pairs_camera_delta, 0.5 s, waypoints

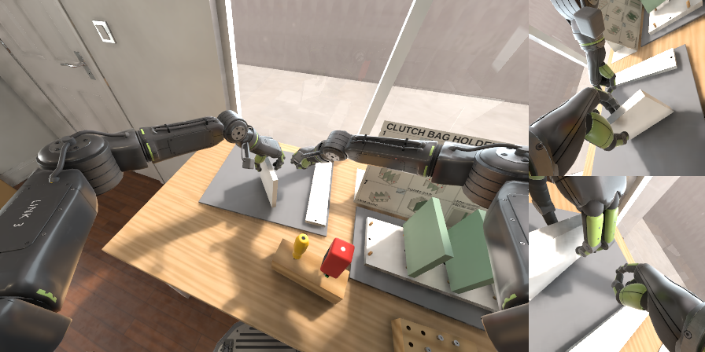R 143 -15 720, 0 68 73, -34 -69 64, 0, tips 33 78 94, 29 110 121, 5 41 64, -10 38 59, -22 38 55. L 11 -31 668, -6 52 85, -96 20 -19, 42, tips 15 -19 124, 23 -75 125, 6 -75 125, -10 -40 66, -22 -39 60. Base. Head 0 47. Camera 611, 0 -68 -74

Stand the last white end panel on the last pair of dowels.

R: position x=+0 y=+0 z=+0 thumb thumb_x=+0 thumb_y=+0 thumb_z=+0 index index_x=+0 index_y=+0 index_z=-1 middle middle_x=+0 middle_y=-1 middle_z=+1 ring ring_x=+0 ring_y=+0 ring_z=+0 little little_x=+0 little_y=+0 little_z=+0 | L: position x=+0 y=+1 z=+1 rotation rx=+0.1 ry=+0.0 rz=+0.0 grip=-11 thumb thumb_x=+0 thumb_y=-6 thumb_z=+0 index index_x=+0 index_y=+4 index_z=+0 middle middle_x=+0 middle_y=+5 middle_z=+0 ring ring_x=+0 ring_y=+0 ring_z=+0 little little_x=+0 little_y=+0 little_z=+0 | base forward=+0 left=+0 turn_left=+0.0 | head pan=-0.1 tilt=-0.1
